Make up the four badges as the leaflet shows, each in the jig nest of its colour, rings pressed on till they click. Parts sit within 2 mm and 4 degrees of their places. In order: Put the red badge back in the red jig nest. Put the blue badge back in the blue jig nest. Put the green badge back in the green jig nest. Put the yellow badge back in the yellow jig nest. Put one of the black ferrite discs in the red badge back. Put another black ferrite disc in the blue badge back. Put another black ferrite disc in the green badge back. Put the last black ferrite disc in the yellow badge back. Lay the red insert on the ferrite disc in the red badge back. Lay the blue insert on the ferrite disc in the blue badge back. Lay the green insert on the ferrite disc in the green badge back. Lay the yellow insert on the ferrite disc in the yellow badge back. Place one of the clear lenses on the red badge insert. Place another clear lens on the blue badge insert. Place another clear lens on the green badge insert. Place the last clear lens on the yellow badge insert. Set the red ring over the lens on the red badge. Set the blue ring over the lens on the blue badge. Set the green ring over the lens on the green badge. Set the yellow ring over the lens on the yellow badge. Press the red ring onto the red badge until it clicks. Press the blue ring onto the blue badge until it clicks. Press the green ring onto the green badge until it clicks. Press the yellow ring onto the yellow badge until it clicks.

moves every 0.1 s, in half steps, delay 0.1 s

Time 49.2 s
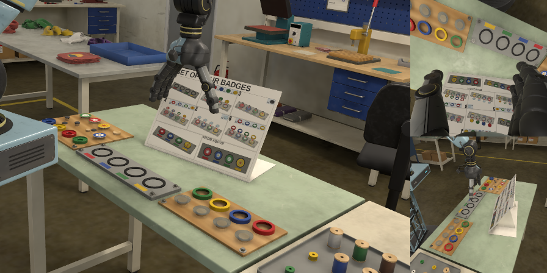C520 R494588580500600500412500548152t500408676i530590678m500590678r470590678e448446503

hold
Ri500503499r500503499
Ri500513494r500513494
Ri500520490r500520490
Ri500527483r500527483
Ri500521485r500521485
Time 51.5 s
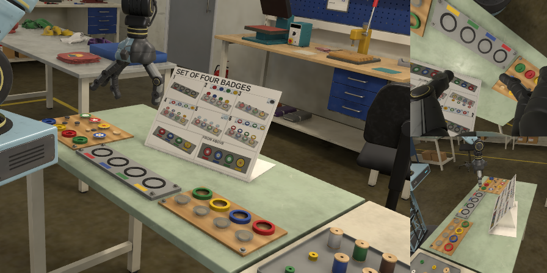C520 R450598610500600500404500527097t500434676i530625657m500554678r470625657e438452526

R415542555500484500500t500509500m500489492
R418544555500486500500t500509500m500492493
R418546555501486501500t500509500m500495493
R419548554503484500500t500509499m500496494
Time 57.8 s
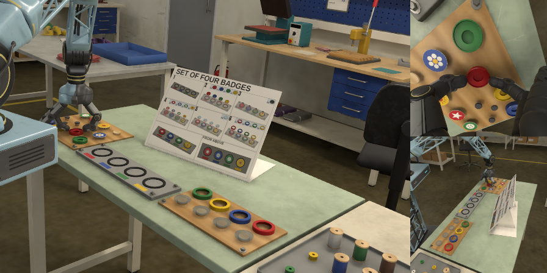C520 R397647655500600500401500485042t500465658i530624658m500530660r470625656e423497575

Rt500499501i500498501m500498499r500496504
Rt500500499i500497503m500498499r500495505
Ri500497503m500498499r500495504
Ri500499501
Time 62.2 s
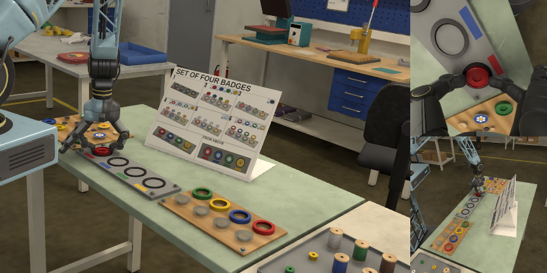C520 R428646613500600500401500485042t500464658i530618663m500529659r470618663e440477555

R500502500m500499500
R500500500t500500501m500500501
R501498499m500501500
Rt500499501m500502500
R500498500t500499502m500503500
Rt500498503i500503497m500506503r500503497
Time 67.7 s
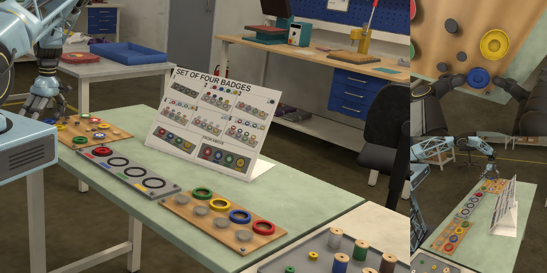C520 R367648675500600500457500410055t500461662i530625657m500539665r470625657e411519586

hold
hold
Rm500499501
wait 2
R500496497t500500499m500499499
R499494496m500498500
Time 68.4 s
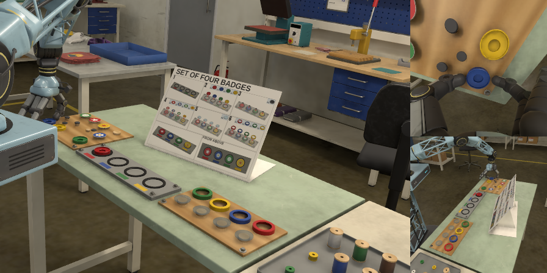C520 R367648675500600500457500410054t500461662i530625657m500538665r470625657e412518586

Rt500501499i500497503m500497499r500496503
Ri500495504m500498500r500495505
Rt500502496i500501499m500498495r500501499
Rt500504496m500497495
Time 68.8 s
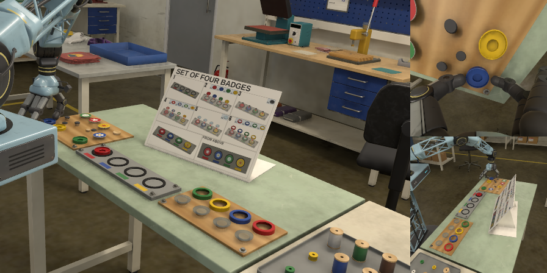C520 R366647675500600500457500410050t500462661i530621660m500535665r470621660e412518586

hold
Rt500502499i500501499m500497499
Rt500502501m500495500
Rt500502501m500495500
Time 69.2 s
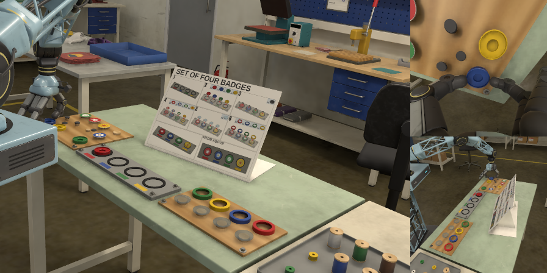C520 R366647675500600500457500410043t500465657i530625657m500532660r470624657e412518586

Rt500498502m500499500
Rt500499501i500497503m500498499r500497503
Ri500494505r500494505
Rt500500499i500494505m500498499r500494505
hold
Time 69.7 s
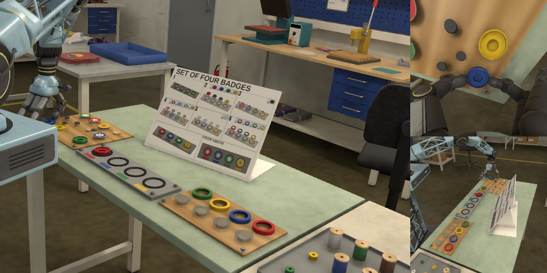C520 R366647675500600500457500410042t500464659i530622659m500530660r470622659e412518586

R500498500i500495503r500495504
R500496500t500501499i500495504r500495504
R500492500i500496503
R500490500
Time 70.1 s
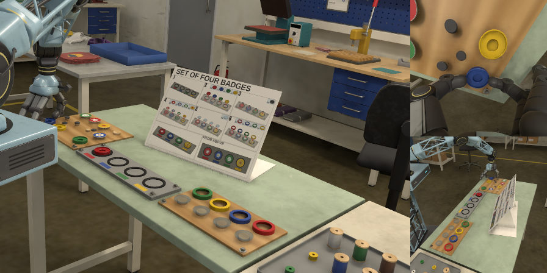C520 R366646675500600500457500410042t500464658i530615665m500530660r470615665e412518586

R501486499
R501484499
R500482500
R500488500
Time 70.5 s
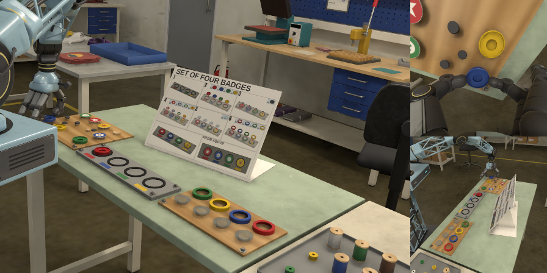C520 R366643675500600500457500410042t500464658i530613666m500530660r470614666e412515585

hold
hold
R507492493500506500500
R516486485500512500500
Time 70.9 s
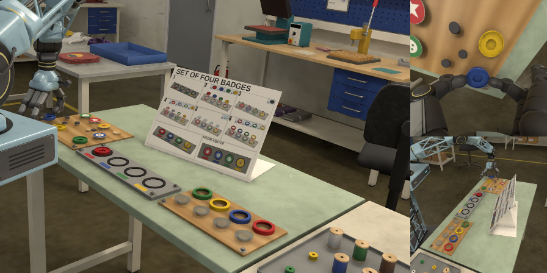C520 R367642674500600500455500410042t500464658i530613666m500530660r470614666e412514585

R534482469500516500500
R548486449500516500500
R561490437500518500500
R572496427500520500500
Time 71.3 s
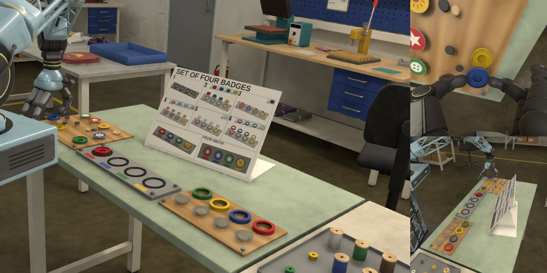C520 R377639664500600500444501417042t500464658i530613666m500530660r470614666e419503579

R575498425499522501500
R575498425499524501500
R575500425499524501500
R575500425497524500500
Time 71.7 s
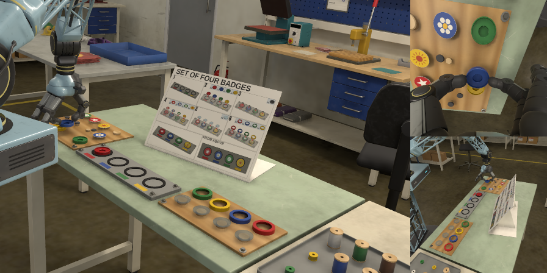C520 R393639648500600501430501428042t500464658i530613666m500530660r470614666e429491570

R575500425497526500500
R575500425499526499500
R575498425499526499500
R576498426499526501500
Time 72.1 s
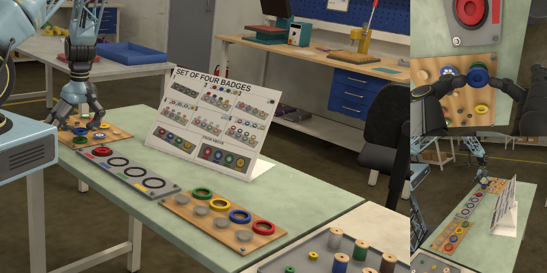C520 R410639632501600501418501443042t500464658i530613666m500530660r470614666e435481561

R576500426499526501500
R575500425497526500500
R572500425497524500500
R575500425500522500500
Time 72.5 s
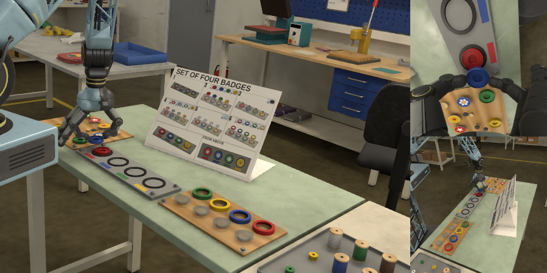C520 R424639617500600500409500459042t500464658i530613666m500530660r470614666e440475554

R576502426500522500500
R570504429497522500500
R557508444497520500500
R542514457500518500500
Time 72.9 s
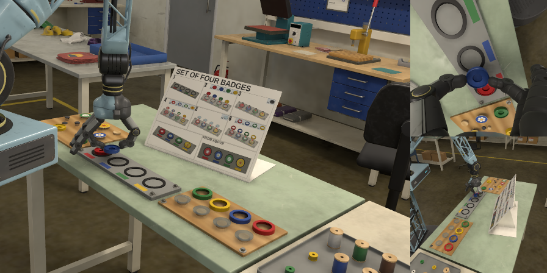C520 R440640602500600500403500474042t500464658i530613666m500530660r470614666e446470545

R525516474500516500500
R512516489499512499500
R503512497499506499500
R500508500
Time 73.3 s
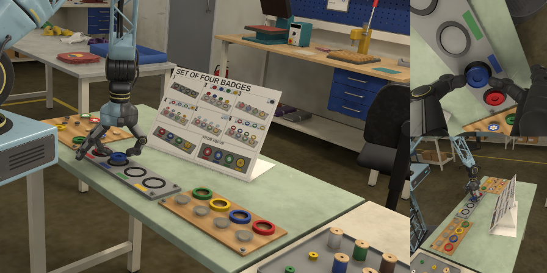C520 R445643597500600500401500485042t500464658i530613666m500530660r470614666e449470543

hold
hold
hold
R499502499
R500504497
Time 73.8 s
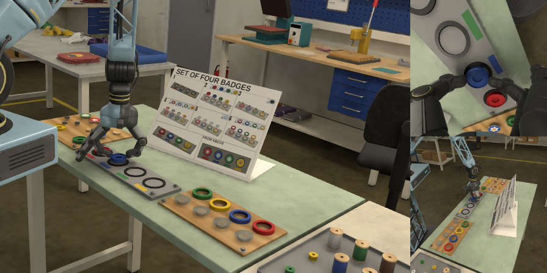C520 R445644597500600500401500485042t500464658i530613666m500530660r470614666e448471544

R500508500
R500508500
R500506500
R500506500
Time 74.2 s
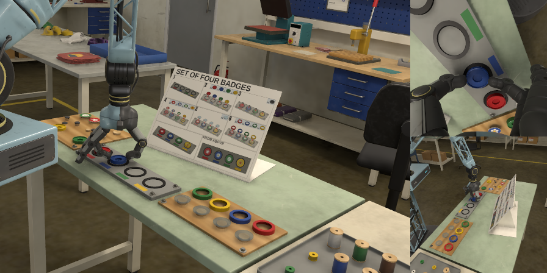C520 R445645597500600500401500485042t500464658i530613666m500530660r470614666e448472545

hold
R500504500
Rt500500501m500499500
Rm500500501
R500502500m500501500
R499500499t500499501
R499498499t500499502m500502500
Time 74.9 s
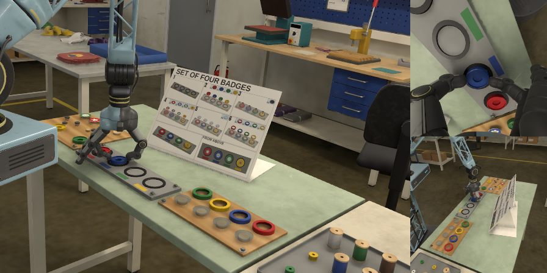C520 R445646597500600500401500485043t500464658i530613666m500530660r470614666e448472546

Rt500497504m500503500
Rt500497504i500502499m500503500r500502499
Rt500499502i500506495m500504503r500506495
Rt500500499i500508494r500508494
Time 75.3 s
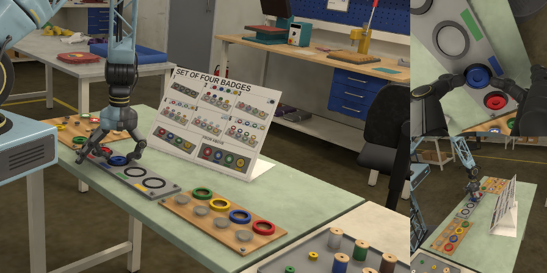C520 R445645597500600500401500485049t500461662i530615665m500533660r470615665e448472546

Rt500501498i500508494r500507494
R500498500r500505495
R500488500i500502498r500503497
R499478501t500499502i500503497m500502502
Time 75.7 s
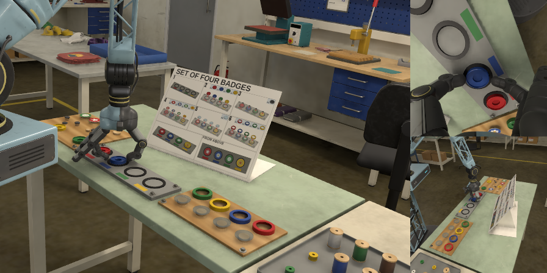C520 R445645597500600500401500485051t500462661i530622659m500536662r470622659e448471545

R493476507t500499502m500502503
R485480517t500499501r500501499
R469484534
R452488548
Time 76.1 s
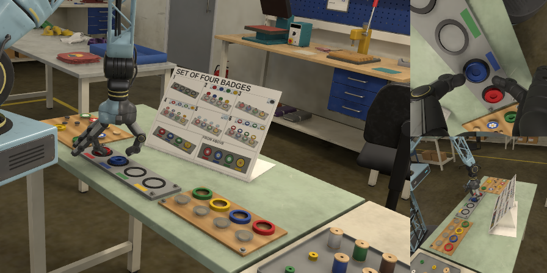C520 R443641598500600500401500485054t500461662i530622659m500538665r470624657e447469543

R439494563
R431500570
R428500573
R428498573
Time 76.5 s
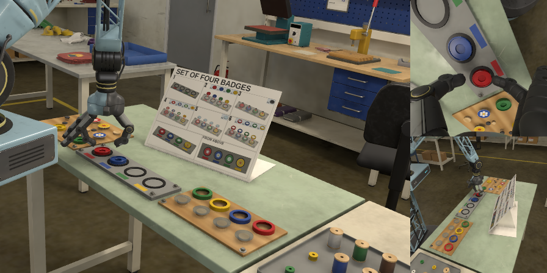C520 R430639611500600500401500485054t500461662i530622659m500538665r470624657e440472550

R428500573
R431502573
R440504562
R452504548
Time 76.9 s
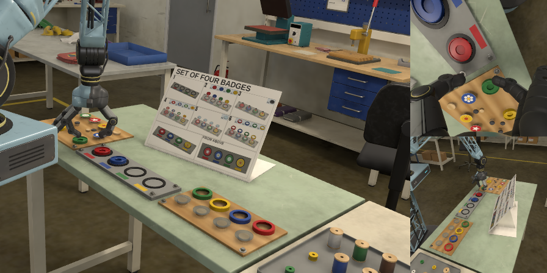C520 R413639629500600500401500485054t500461662i530622659m500538665r470625657e430479561

R468504533
R479506522
R487506512
R494504505
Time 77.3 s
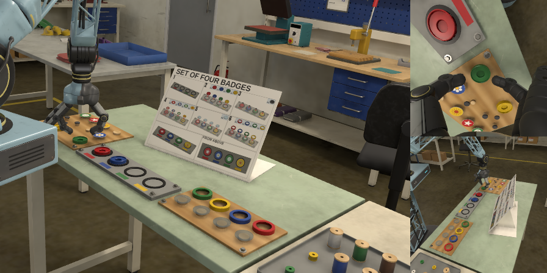C520 R406641636500600500401500485054t500461662i530622659m500538665r470625657e427482565

R499502501
R500502500
R500502500
hold
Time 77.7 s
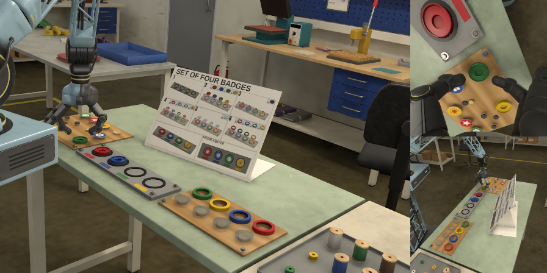C520 R406641636500600500401500485054t500461662i530622659m500538665r470625657e427482565

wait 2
R500504500
R500508497500502500500
R500510497
R500508497
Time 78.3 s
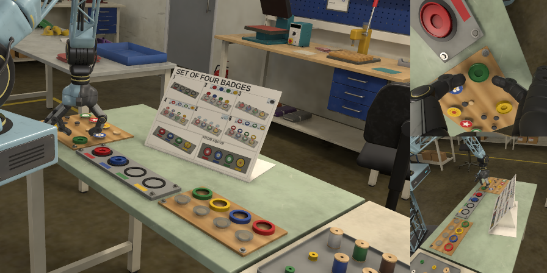C520 R406643636500600500401500486054t500461662i530622659m500538665r470625657e426483566

R499508499
R499508499
R500510500
R500510500
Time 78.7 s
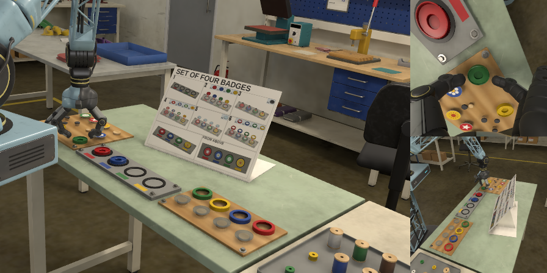C520 R406645636500600500401500486054t500461662i530622659m500538665r470625657e426484567

R500508500
R500508500
R500508500
R500506500
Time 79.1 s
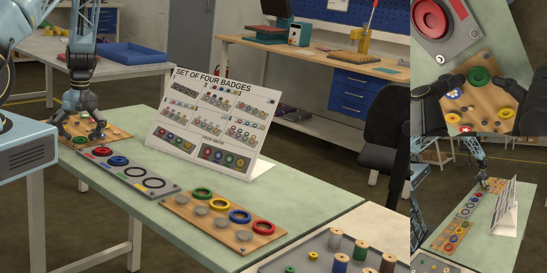C520 R406646636500600500401500486054t500461662i530622659m500538665r470625657e426485567

R500506500
R500506500
R500500500
hold
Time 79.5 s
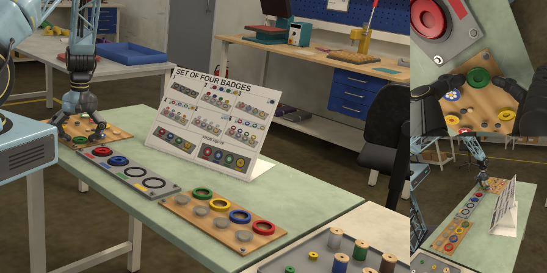C520 R405647636500600500401500486054t500461662i530622659m500538665r470625657e426486568

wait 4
Rt500500501i500503497
R499498499t500501499m500499500
R499496499t500503497i500501499m500497499r500497503
R499496499i500499501r500496504
Ri500498501r500494505
Rt500500498i500504496m500499496r500502498
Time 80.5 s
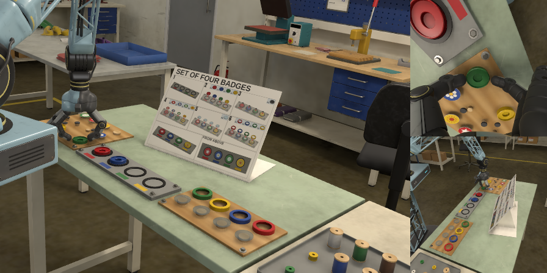C520 R405647636500600500401500486050t500463660i530620661m500536665r470623659e426486568

Rt500502498m500497496
Ri500505496m500497497
Rt500503500m500497499
Rm500495499
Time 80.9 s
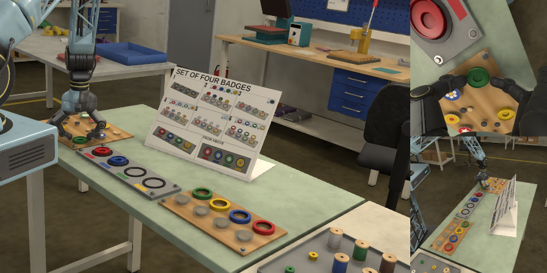C520 R405647636500600500401500486044t500465657i530625657m500533661r470624657e426486568

Rt500502500m500494499
Rt500503500m500499499
R500500500t500504499i500497502m500499499r500496503
Ri500496504r500495505
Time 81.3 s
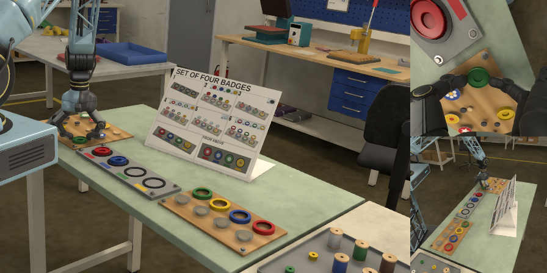C520 R405647636500600500401500486042t500466658i530625657m500530660r470624657e426486568

Ri500495504m500497499r500495504
R500498500i500493505r500493505
R500494500
R500490500i500495504r500496503
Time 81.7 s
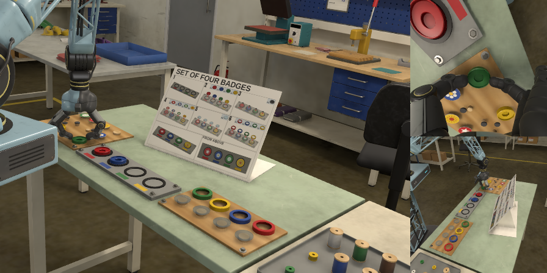C520 R405646636500600500401500486042t500467658i530617663m500532660r470616663e426485567

R500486500
R500482500
R500480500
hold
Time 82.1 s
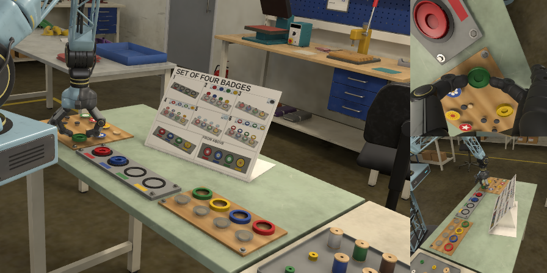C520 R405644636500600500401500486042t500467658i530614666m500532660r470614665e426484566

hold
hold
hold
R506492492
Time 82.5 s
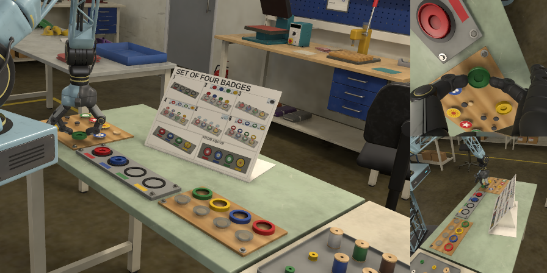C520 R405642636500600500401500486042t500467658i530613666m500532660r470614666e426483566

R515484483
R532482467
R553486451
R566492436
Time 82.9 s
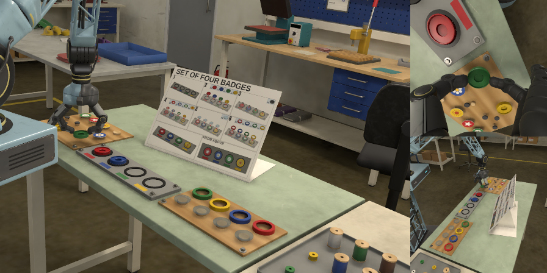C520 R409640632500600500401501486042t500467658i530613666m500532660r470614666e428480563

R573498426
R576500423
R579500423
R577498425499500501500
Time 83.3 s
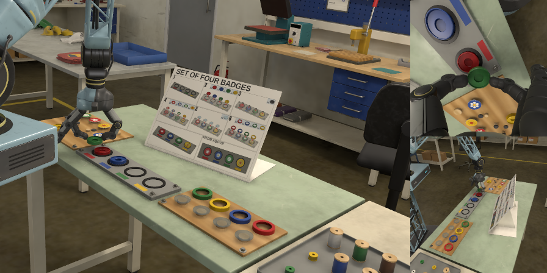C520 R426639615500600501401500486041t500467658i530613666m500532660r470614666e439472551

R576500423
R576500423
R577500425
R577500425
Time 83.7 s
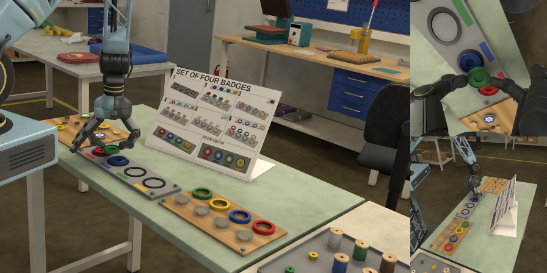C520 R443639598500600500401500486041t500467658i530613666m500532660r470614666e449468540

R573504426
R561510437
R547514453
R528516474
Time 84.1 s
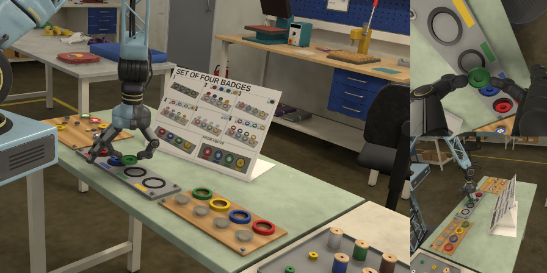C520 R457640585500600500401500486041t500467658i530613666m500532660r470614666e456467533

R513516488
R504512496
R500508500
hold
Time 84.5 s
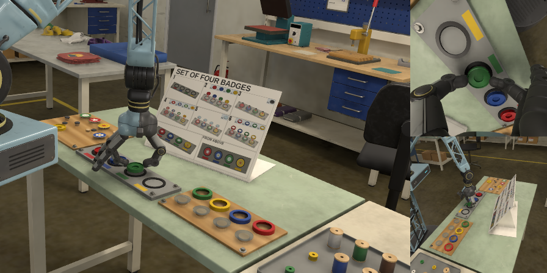C520 R461643581500600500401500486041t500467658i530613666m500532660r470614666e459468533

hold
hold
R501502499
R500504500
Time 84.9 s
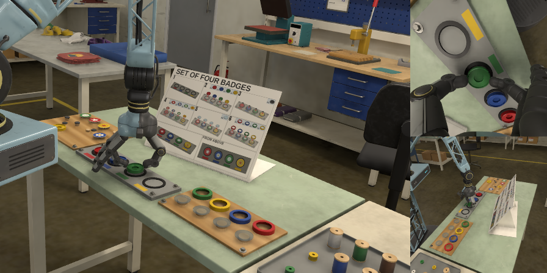C520 R461644581500600500401500486041t500467658i530613666m500532660r470614666e459469533

R500506500
R500508500
R500508500
R500506500
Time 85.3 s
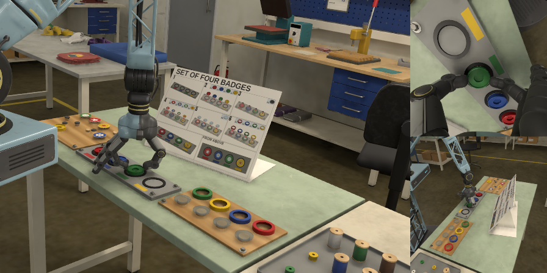C520 R461645581500600500401500486041t500467658i530613666m500532660r470614666e459470534

R499504499
R499504499t500502499m500498500
Rt500501500m500499500
R500502500t500499500m500501500
R500500500
Rt500499500m500502500
